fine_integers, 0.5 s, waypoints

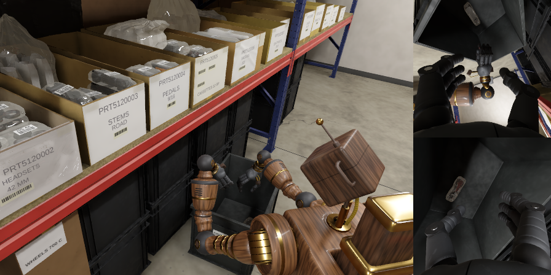R 716 35 448, 3 29 -96, 6 95 29, 63, tips 0 -41 145, 23 39 146, 0 39 146, -23 39 146. L 612 219 629, 39 -55 -74, 92 23 32, 67, tips 0 43 145, 23 -41 146, 0 -41 146, -23 -41 147. Camera -544 639 1598, 83 -22 -52, -22 -97 7
71556,3525,44801,971,30866,4618,6308,0,-4137,14508,2303,3941,14636,0,3941,14629,-2303,3940,14625,61202,21888,62877,15954,18122,-2075,6652,0,4290,14494,2303,-4134,14647,0,-4132,14623,-2303,-4064,14676

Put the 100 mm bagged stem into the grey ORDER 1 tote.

done
